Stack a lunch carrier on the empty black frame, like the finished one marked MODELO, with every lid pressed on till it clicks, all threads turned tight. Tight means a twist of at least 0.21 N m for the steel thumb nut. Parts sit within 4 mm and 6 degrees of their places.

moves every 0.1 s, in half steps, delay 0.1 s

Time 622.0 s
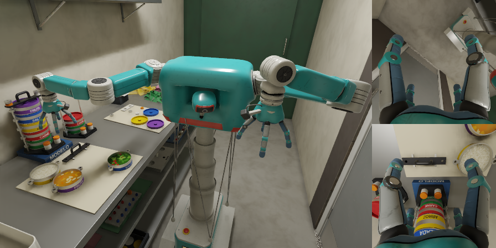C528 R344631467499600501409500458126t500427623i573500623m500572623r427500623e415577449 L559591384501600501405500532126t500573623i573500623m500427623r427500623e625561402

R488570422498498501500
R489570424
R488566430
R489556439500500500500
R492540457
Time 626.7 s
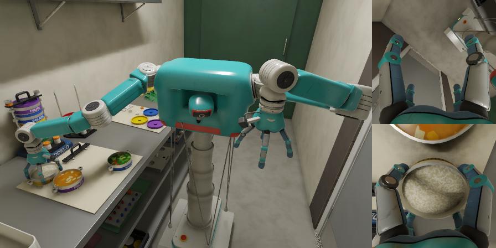C528 R337667436499600501410500457112t500437623i562500623m500562623r437500623e408598444 L555591373501600501405500532126t500573623i573500623m500427623r427500623e621561391

Rt500538499i443500489m500443488r558500489
Rm500444488
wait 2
R501480502
R501458502
R502432508e507462479
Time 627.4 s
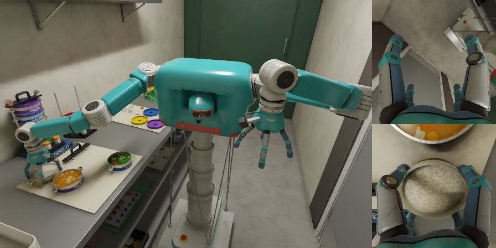C528 R337664436499600501410500457108t500438624i560500624m500560623r439500623e409596443 L555591373501600501405500532126t500573623i573500623m500427623r427500623e621561391

R505412517
R506406536500494500500
R509410554500490500500
R511416568500488500500
R513420575500486500500
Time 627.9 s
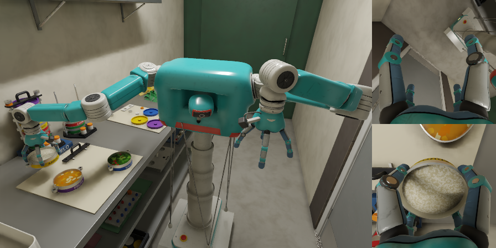C528 R339643444499600501412500453108t500438624i560500624m500560623r439500623e412585438 L555591373501600501405500532126t500573623i573500623m500427623r427500623e620561391

R512422578500486500500e495464497
R511422576500488500500e490460501
R511420576502488499500e488458503
R514420577502488499500
R514422577500488500500
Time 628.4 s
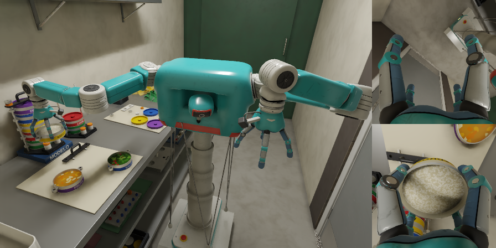C528 R343621467500600501419500441108t500438624i560500624m500560623r439500623e410575438 L555591373501600501405500532126t500573623i573500623m500427623r427500623e620561391

R512422578500488500500
R511420576500486500500e476442519 Le500500500
R509422576500486500500e479426523
R505428582502486499500e468438534
R494434587502488499500e462454542
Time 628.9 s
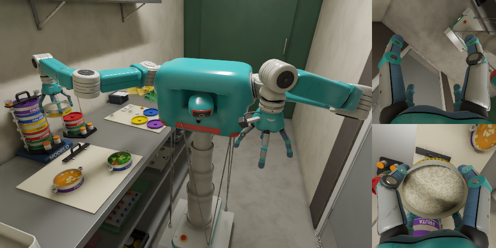C528 R346603485500600500426500433108t500438624i560500624m500560623r439500623e403560444 L555591373501600501405500532126t500573623i573500623m500427623r427500623e620561391

R478448590500492500500
R464462591500496500500
R451476591
R444488589i445499488m499444488r557499488
R440494588i445499488m499444488r558499488
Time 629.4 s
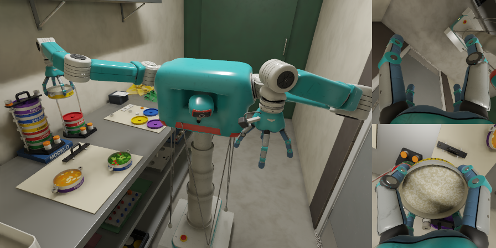C528 R335593512500600501430501429108t500438624i560500624m500560623r439500623e388553464 L555591373501600501405500532126t500573623i573500623m500427623r427500623e620561391

R439496586i445499488m499444488r558499488
R443496579i445499488m498444488r558499488
R451496568i445499488m498444488r558499488
R464496550i445499488m498444488r558499488
R476496532i445499488m498444488r558499488
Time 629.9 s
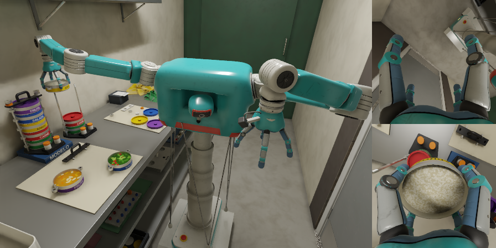C528 R322593531501600501430501429108t500438624i560500624m500560623r439500623e378553488 L555591373501600501405500532126t500573623i573500623m500427623r427500623e621561391

R489494513i445499488m498444488r558499488
Ri445499488m498444488r558499488
Ri445499488m498444488r558499488
Ri445499488m498444488r558499488
Ri445499488m498444488r558499488
